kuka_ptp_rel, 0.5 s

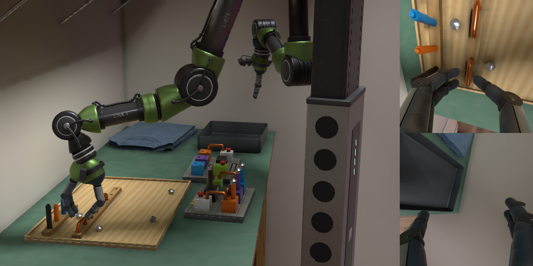R joints 51 -17 131 0 -106 -1, 320 -511 1095, 48 -57 -67, 43 -51 74, 126, tips 0 -75 146, 12 74 147, -12 74 147. L joints 36 15 66 -10 -108 -22, 436 490 888, 20 5 -98, -95 -25 -20, 22, tips 0 20 146, 12 -19 147, -12 -19 147. Torso joints 821. Base. Camera -454 1718 1481, 39 -88 -25, -91 -41 0

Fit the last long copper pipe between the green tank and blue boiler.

L: PTP_REL {A1 0.02, A2 0.86, A3 -3.60, A4 0.12, A5 2.70, A6 0.48}
L: GRIP(21.9)
